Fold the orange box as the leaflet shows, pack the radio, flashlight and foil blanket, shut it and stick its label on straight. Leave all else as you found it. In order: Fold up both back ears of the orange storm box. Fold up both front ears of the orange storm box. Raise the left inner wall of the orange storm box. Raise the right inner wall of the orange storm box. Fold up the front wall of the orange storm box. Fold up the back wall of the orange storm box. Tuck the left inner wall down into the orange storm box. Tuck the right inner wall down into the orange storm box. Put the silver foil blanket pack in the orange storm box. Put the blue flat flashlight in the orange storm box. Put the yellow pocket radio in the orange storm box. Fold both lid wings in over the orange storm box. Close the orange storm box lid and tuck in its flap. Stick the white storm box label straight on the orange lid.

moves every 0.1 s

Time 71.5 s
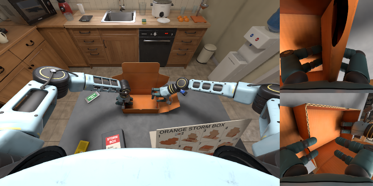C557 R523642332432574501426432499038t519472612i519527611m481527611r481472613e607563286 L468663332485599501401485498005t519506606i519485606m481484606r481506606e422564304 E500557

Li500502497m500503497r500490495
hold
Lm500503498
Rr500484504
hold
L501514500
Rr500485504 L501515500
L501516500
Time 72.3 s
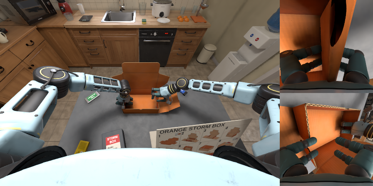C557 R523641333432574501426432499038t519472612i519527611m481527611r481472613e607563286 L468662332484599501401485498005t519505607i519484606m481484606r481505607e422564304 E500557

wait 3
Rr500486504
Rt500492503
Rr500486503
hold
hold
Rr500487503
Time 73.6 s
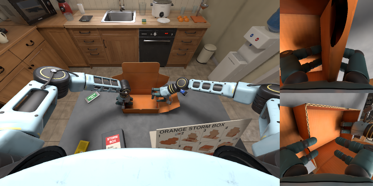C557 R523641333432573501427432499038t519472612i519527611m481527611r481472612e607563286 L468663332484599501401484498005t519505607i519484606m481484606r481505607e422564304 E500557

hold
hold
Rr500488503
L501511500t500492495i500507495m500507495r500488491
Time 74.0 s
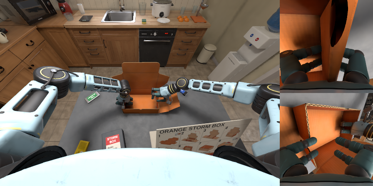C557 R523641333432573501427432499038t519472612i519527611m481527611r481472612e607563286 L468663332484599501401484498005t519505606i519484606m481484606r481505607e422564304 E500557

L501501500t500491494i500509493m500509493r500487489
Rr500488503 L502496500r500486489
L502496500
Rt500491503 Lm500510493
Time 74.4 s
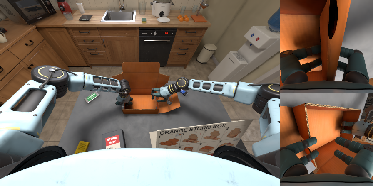C557 R523641331432574501426432499038t519473612i519527611m481527611r481474611e607563285 L468661330484599500401484498004t519504607i519484606m481484606r481503607e422563302 E500557

hold
hold
Rr500486505
Rr500485505
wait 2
L501500500499501501500t500493494i500508494m500508494r500489489
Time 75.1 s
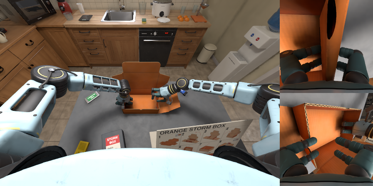C557 R523642332432573501427432499038t519473612i519527611m481527611r481474611e607563285 L468661330484599500401484498004t519504607i519484606m481484607r481503607e422563303 E500557

Rr500484505 L500502500499501503500t500494495i500506496m500507495r500490491
L500505500m500506496
L501508500t500495496i500506496m500506496r500491492
L501511500i500505496m500505496
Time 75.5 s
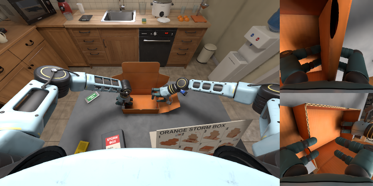C557 R523642332432573501427432499038t519473612i519527611m481527611r481473611e607563285 L468662331481598500402481499004t519503607i519483606m481483607r481503607e423563303 E500557

L501513500i500505497m500505497r500492493
Rr500483505 L501513500t500496497i500504497r500493494
Rr500483505 L501513500i500504498m500504498
hold
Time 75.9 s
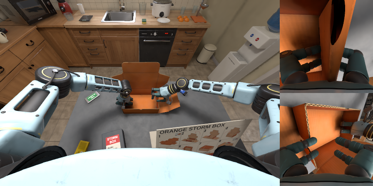C557 R523642332432573501427432499038t519473612i519527611m481527611r481473612e607563286 L468662332481598500402481499004t519504607i519483606m481483606r481503607e424564304 E500557

hold
Rr500484505
Lr500493495
L500514500
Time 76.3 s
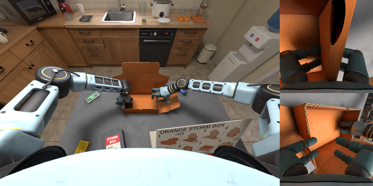C557 R523642332432573501427432499038t519473612i519527611m481527611r481472612e607563286 L468662332482598500402482499004t519504607i519483606m481483606r481504607e424564304 E500557

L501516500
hold
Rt499491504 L501516500
hold
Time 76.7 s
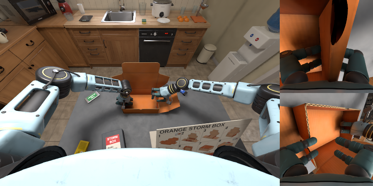C557 R523642333432573501427432499038t519473612i519527611m481527611r481472613e607563286 L468663332481598501402481499005t519504606i519483606m481483606r481504606e424564304 E500557

Rr500485504
Rt499490503
Rr500486503
Rr500487503
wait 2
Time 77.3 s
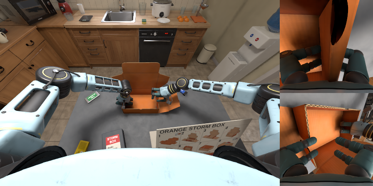C557 R523641333432574501426432499038t519472612i519527611m481527611r481471613e607563286 L468663332481598501402481499005t519504606i519483606m481483606r481504606e424564304 E500557

R499495498
R503481496t499485506i500509507m500509507r500478507
R522471498499500505500t500480508i500510508m500510508r500476507
R546466502499500506500t501487505r500491503
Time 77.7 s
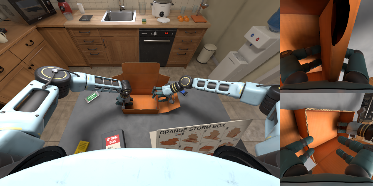C557 R527635331430572501428430499058t518460620i519534617m481534617r481457621e610561283 L468662331482598501402482499005t519504606i519483606m481483606r481504606e423564303 E500557

R564468505499500507500t501498501i500504503m500504503r500502499e528488464
R572472506499500507500t500504498r500507497
R575480506500500506500t500505498
R577490504500499506500
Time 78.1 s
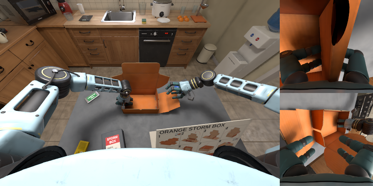C557 R547626332426567501433426500058t519462619i519537619m481537619r481462619e619558270 L468663331482598501402482499005t519504606i519483606m481483606r481504606e423564303 E500557

R576505503500499506500
R573520503499499506500
R561539503499500505500e494514507
R545554503e487524517
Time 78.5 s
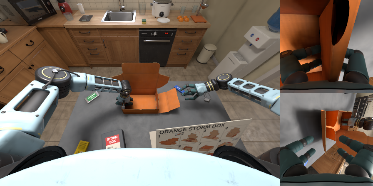C557 R573633332421562500438421499057t519463619i519537619m481537619r481463619e620560267 L468663331481598501402482499005t519504606i519483606m481483606r481504606e423564304 E500557

R522566503e481537518
R501569502e477546515
R478553501e482539506
R462528501e490524501
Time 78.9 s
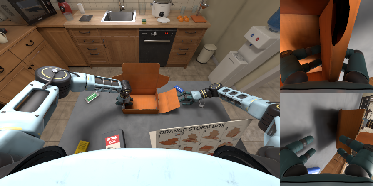C557 R572652332421561500439421499057t519463619i519537619m481537619r481463619e613573272 L468663331482598501402482499005t519504606i519483606m481483606r481504606e423564303 E500557

R454498502500501501500e501504495
R453477502500500502500
R451468502500500504500
R448469502500500504500
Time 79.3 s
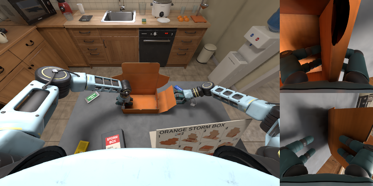C557 R556645332419559500441419499057t519463619i519536619m481536619r481463619e614573270 L468663331482598501402482499005t519504606i519483606m481483606r481504606e423564304 E500557

R444477502500500505500
R441486502500500505500
R440496502500500505500e488508514
R442504502e485509517
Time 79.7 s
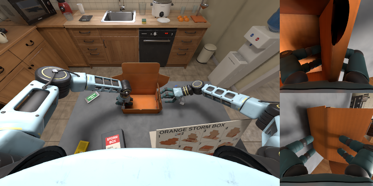C557 R537641332416555500445416499057t519463619i519536619m481536619r481463619e613573272 L468663331482598501402482499005t519504606i519483606m481483606r481504606e423564304 E500557

R456505502499500492500
R473505501499500479500t500508494i500492494m500492494r500508494
R495506502500500469500
R510510502500500465500m500493494r500507494
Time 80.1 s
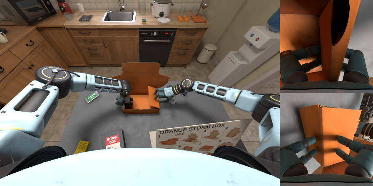C557 R529642332431572500428431499044t519470614i519531615m481531615r481470614e610570279 L468663331482598501402482499005t519504606i519483606m481483606r481504606e423564304 E500557

R512515503500500464500t500504496i500495496m500495496r500505496
R506519503500501463500t500503497i500496497m500496497r500503497
R500522504500501463500i500497497m500497497r500503497e467482537
R499522504500501463500t500503498i500499500m500499500r500503498e459485539
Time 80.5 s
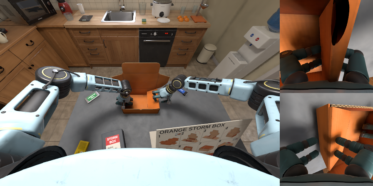C557 R531648332466594500406466499036t519474611i519526611m481526610r481474611e604562289 L468663332481598501402481499005t519504606i519483606m481483606r481504606e423564304 E500557

R500521504500500465500t500503498i500501501m500501501r500503498
R501519504501500468500t500503499r500504499
R502517504501500478500t500504499
R501514503500501488500t500505500r500504500
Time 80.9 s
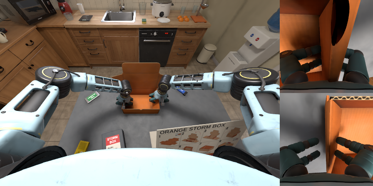C557 R532654332496600501400496499034t519477609i519528612m481527611r481477609e591560299 L468663331482598501402482499005t519504606i519483606m481483606r481504606e424564304 E500557

R501513502t500505500r500505500
R502513502t500505500r500505499
R502514502t500505500r500505499
R502514501t500505500r500505500
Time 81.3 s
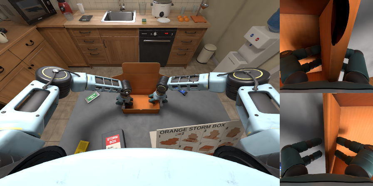C557 R532657333500600501400500500027t519484609i519528612m481527611r481483609e588562300 L468663331481598501402481499005t519504606i519483606m481483606r481504606e424564304 E500557

R502513501t500505500r500505500
R503511501t500505500r500505500
R503509501t500505500r500505500
R503508501t500505500r500505500
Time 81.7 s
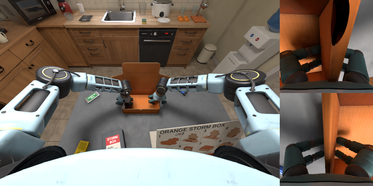C557 R532659333500600501400500500021t519490609i519528612m481527611r481488609e587563300 L468663331481598501402481499005t519504606i519483606m481483606r481504606e424564304 E500557

Rt500505500r500505500
Rt500499500r500505500
Rt500499500r500505500
Rt500502499i500497499m500497499r500502499
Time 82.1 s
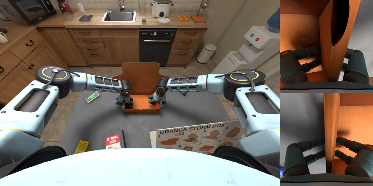C557 R532660333500600501400500500021t519491609i519528612m481527611r481493609e587563300 L468663331481598501402481499005t519504606i519483606m481483606r481504606e424564304 E500557

Rt500507496i500488495m500489495r500507494
Rt500510492i500481490m500482490r500512488
Rt500510492i500480489m500480489r500513488
Rt500508494i500484491m500484491r500511491
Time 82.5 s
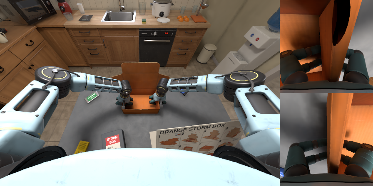C557 R533661332500600501400500500006t519497604i519519609m481519608r481498604e587564300 L468663331482598501402482499005t519504606i519483606m481483606r481504606e423564303 E500557

Rt500505497i500488493m500488493r500508495
Rt500504499i500490494m500490494r500506497
Rr500506498
R499502501500500494500t500502500i500493495m500492495r500504499
R501504501500500484500t500502500i500494496m500493496r500503499
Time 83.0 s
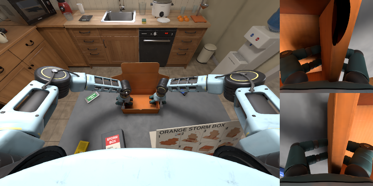C557 R533661332500600501400500500004t519498605i519518609m481518608r481498604e586564300 L468663331482598501402482499005t519504606i519483606m481483606r481504606e423564303 E500557

R502506502500500480500t500501500m500494496r500503500
R501508502t500501500i500495496
R501512501m500495497r500502500
R501516501i500496498m500496498
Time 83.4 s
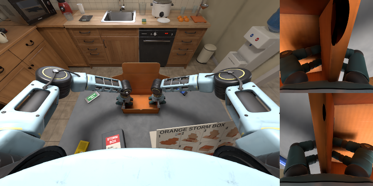C557 R534662333518598501402518500005t519497606i519518608m481518607r481497605e579564303 L468663332481598501402481499005t519504606i519483606m481483606r481504606e424564304 E500557

R501516501i500497499m500497499
Rt500502499r500504497
hold
hold
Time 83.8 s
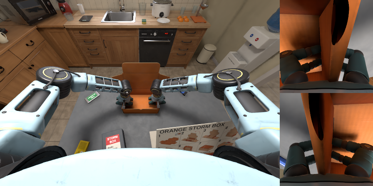C557 R534662333518598502402518500005t519496606i519517607m481517606r481496605e579565303 L468663332481598501402481499005t519504606i519483606m481483606r481504606e424564304 E500557

hold
R502514501499500499500
R502515501
R502517501
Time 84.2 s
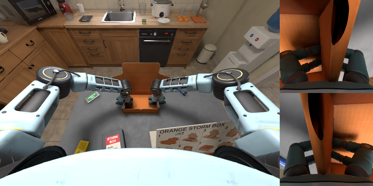C557 R534662333518598502402518500005t519496606i519517607m481517606r481496605e579565303 L468663332481598501402481499005t519504606i519483606m481483606r481504606e424564304 E500557

hold
hold
hold
hold
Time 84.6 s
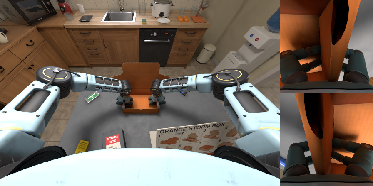C557 R534663333518598502402518500005t519496606i519517607m481517606r481496604e579565304 L468663332481598500402481499005t519504606i519483606m481483606r481504606e424564304 E500557

hold
hold
R502507501t500501499i500499500m500499500r500502499e497500501 L500506500t500498499i500502499m500502499r500496498
R502498501t500500499i500499500m500499500r500499500e499495502 L500498500t500499500i500499500m500501500r500500499
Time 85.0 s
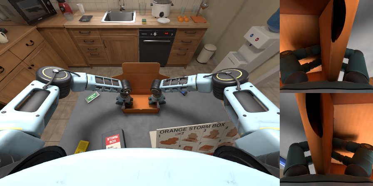C557 R534662333518598501402518500006t519496606i519518607m481518606r481496604e579565303 L468662331481598500402481499005t519504607i519483606m481483606r481504606e424564304 E500557

R501491501t500498500i500502500m500502500r500498500 L500491500t500502500i500498500m500498500r500502500
R501483501t500496500i500504500m500504500r500496500 L500483500t500504500i500496500m500496500r500504500
R501465498t500485501i500508503m500508504r500486501 L500465499t500516500i500493504m500492504r500515501
R500448494500500502500t500481505i500518512m500518514r500479506 L500448495500499498500t500522504i500482514m500481514r500522504
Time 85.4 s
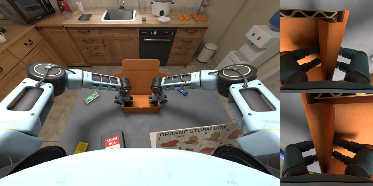C557 R534655331519598501402519500020t519487607i519523609m481523608r481488606e580560300 L468655329481598500402481499020t519514607i519478608m481477608r481512607e421560301 E500557

R498435489500500511500t500482505m500517513r500482506e536465489 L499435491500500489500t500518504i500483513r500518504
R497433485500500519500t500490504i500507505m500509506 L498433488500500481500i500491506m500491506r500511503
R497450487499500517500i500496496m500496496r500495502 L499450490500500482500t500503502i500503496m500504496r500505502
R498473491499500511500i500493494m500492493 Li500508493m500508493
